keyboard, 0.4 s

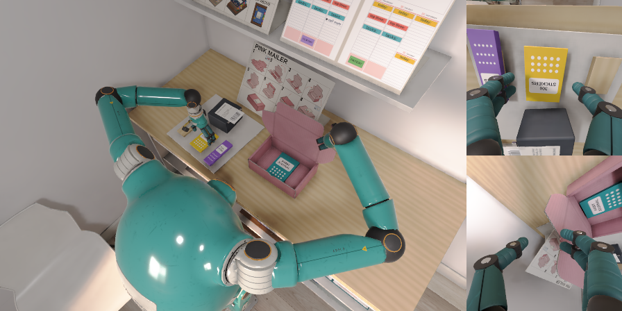R 267 937 652, 13 84 52, -95 25 -17, 50, tips 0 -34 145, 12 33 147, -12 33 147. L -243 1126 848, 0 100 0, -72 1 70, 92, tips 0 54 146, 12 -54 147, -12 -54 147. Base. Camera 1190, -8 84 54, 100 9 0

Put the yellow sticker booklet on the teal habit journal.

L> a1 f28 x3 index 0 2 0 middle 0 2 0
